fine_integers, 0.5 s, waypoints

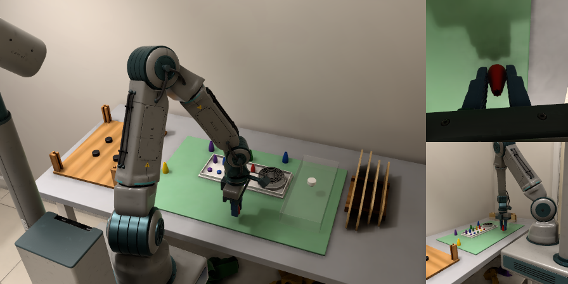R 393 -118 48, 0 1 -100, -100 -6 0, 22. Base. Camera -516 -505 1026, 72 36 -59, 42 -90 -4
39251,-11777,4799,-22834,21525,77,2150,0,0,0

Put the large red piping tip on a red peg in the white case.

51162,-9717,6447,-22860,21542,100,42,-3,1,3
